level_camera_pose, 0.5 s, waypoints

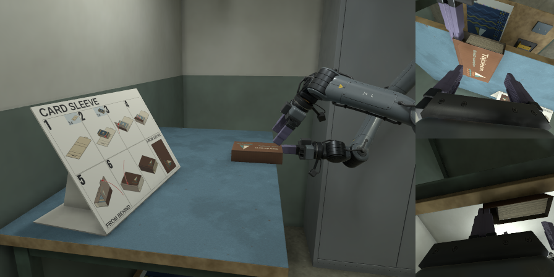R 280 338 1115, -98 0 18, -18 0 -98, 0. L 247 258 1022, -50 84 24, -18 17 -97, 94. Base. Camera 359, 0 26 97, 100 0 0
R570585529402500518482500402000 L562564506450584524482517403094 B500500500

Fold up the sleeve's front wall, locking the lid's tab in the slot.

R564585530402500518482500402014 L565562503451584524483517403094
